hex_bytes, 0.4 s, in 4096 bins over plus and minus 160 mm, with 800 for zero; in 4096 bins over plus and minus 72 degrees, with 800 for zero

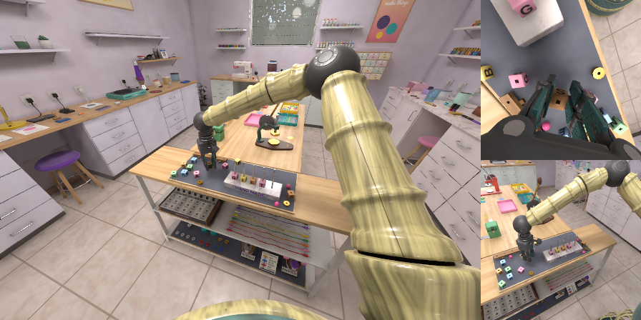R -156 501 651, 0 100 0, -90 0 -44, 27. Base. Head -12 36. Camera 578, 0 59 81, 100 0 0

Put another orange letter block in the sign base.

A2E61745B7FD7FA712FF2800800800800800
